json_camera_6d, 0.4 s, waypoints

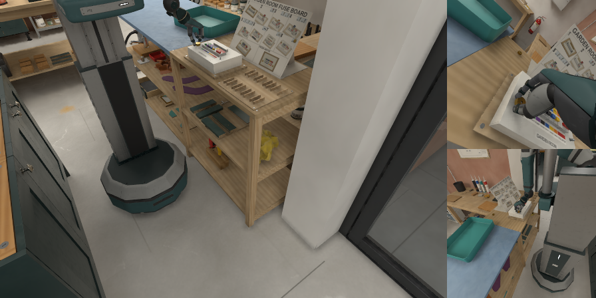R -142 -565 1404, 3 73 68, 88 -34 34, 3, tips 11 33 124, 20 59 125, 7 44 70. Base. Camera 1486, -3 -73 -68
{"arm": {"position": [-0.142, -0.565, 1.404], "rotation": [-0.482, -0.588, 0.650, 0.876, -0.345, 0.338], "gripper": 0.003, "thumb": [0.011, 0.033, 0.124], "index": [0.020, 0.059, 0.125], "middle": [0.007, 0.044, 0.070]}, "base": [0.000, 0.000, 0.000]}

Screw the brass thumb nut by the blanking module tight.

{"arm": {"position": [-0.139, -0.564, 1.400], "rotation": [-0.478, -0.590, 0.651, 0.878, -0.343, 0.334], "gripper": 0.012, "thumb": [0.018, 0.028, 0.124], "index": [0.015, 0.069, 0.126], "middle": [0.007, 0.044, 0.070]}, "base": [0.000, 0.000, 0.000]}
